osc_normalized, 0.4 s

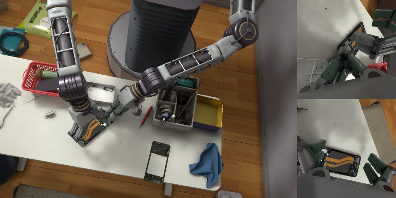R 810 -185 42, 29 30 -91, 80 -60 6, 112. L 717 -140 23, 41 -58 -71, 40 -58 71, 0. Camera 1105 -76 984, -45 7 -89, -14 98 15

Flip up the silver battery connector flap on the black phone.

[0.005, 0.031, -0.036, 0.000, 0.000, 0.000, -1.00, -0.001, 0.000, -0.021, 0.000, 0.000, 0.000, 0.99]
